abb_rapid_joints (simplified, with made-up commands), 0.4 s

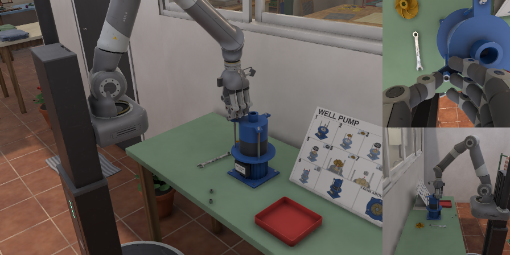R joints 13 17 -11 121 -9 50 53, 470 -173 264, 0 -1 -100, -5 -100 1, 9, tips 0 -17 175, 30 11 176, 0 16 178, -30 12 177. Torso joints 840. Camera -330 -1245 891, 44 78 -45, 85 -53 -8
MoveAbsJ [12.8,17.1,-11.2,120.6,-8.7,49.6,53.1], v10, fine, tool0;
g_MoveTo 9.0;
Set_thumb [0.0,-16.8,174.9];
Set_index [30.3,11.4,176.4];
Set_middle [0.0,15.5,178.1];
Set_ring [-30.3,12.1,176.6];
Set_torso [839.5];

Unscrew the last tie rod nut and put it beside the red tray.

MoveAbsJ [21.0,16.8,-2.3,120.6,-12.0,49.5,6.4], v100, fine, tool0;
g_MoveTo 0.0;
Set_thumb [0.0,-11.6,172.9];
Set_index [30.3,12.5,176.8];
Set_middle [0.0,10.6,176.2];
Set_ring [-30.3,12.2,176.6];
